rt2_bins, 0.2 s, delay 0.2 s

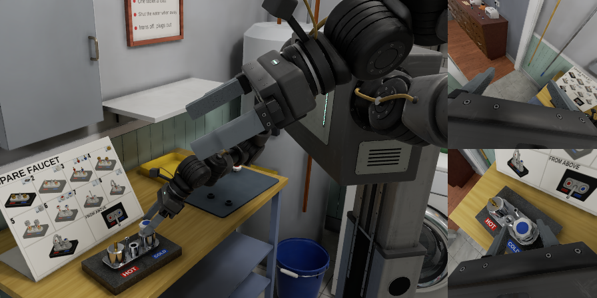R 519 -187 107, 66 1 -75, 2 -100 -1, 58. L 449 419 607, 87 -7 -48, -6 -100 4, 110. Base. Camera 509 860 758, -18 -91 -37, -98 19 2

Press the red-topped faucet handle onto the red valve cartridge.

0 107 106 137 128 128 124 117 128 128 128 128 128 128 0 128 128 128
